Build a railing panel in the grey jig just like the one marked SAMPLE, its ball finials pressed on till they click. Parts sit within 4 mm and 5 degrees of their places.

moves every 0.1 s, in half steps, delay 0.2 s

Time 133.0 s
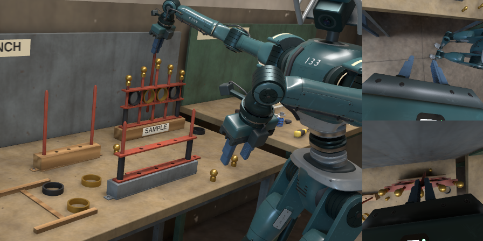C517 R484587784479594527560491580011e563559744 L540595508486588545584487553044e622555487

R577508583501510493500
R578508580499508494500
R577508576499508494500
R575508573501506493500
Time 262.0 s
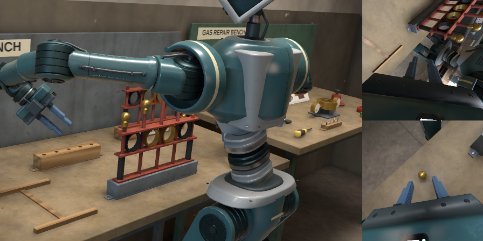C517 R569659704518582445405501470048e619584699 L431616585578562510562422508026e435557527

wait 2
R504516489500498500500
R508534476
R510542471
R509540473501500502500
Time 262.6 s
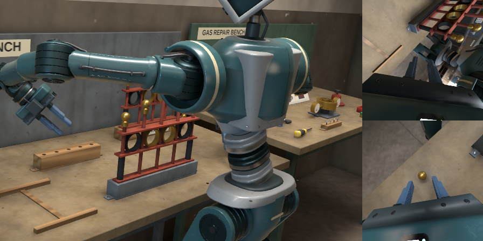C517 R570662702518582446405501469048e620585699 L431616585578562509562422508026e435557527

R508532479
R506524484
R503512492
R501504497
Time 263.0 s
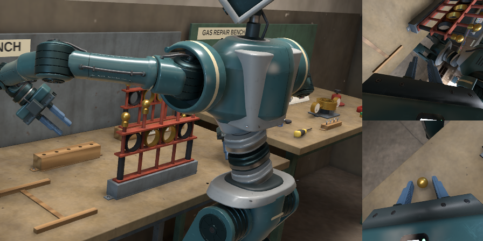C517 R572669697518582446405500469048e620587698 L431616585578562509562422508026e435557527

hold
hold
R500500500500500500460
R500500500500500500460
R500500500500500500460
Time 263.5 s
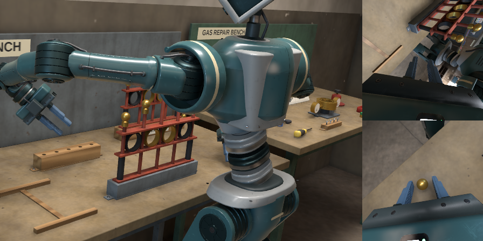C517 R572670696518582446405500469042e620587697 L431616585578562509562422508026e435557527

R500500500500500500467
hold
hold
hold
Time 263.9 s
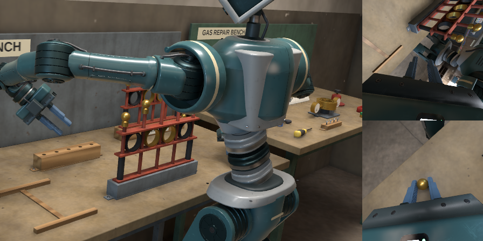C517 R572670696518582446405500469027e620587697 L431616585578562509562422508026e435557527

hold
R499474498
R494446496500502500500
R480422485500506500500
R466412472498508501500
R458408463498508501500
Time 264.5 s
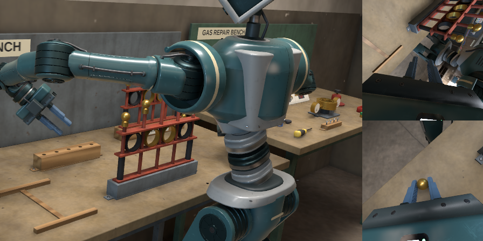C517 R570660695517582446404500471027e623583698 L431616585578562509562422508026e435557527

R452410456497510499500
R451412453499512498500
R447414450500512500500
R446416448498512501500e481492511
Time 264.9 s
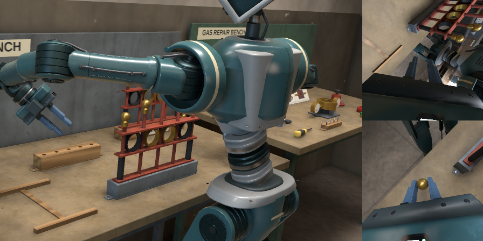C517 R559641687513582445402500478027e623578699 L431616585578562509562422508026e435557527

R446420444498512501500
R445422442500512500500
R444426438500514500500
R440428435498516501500
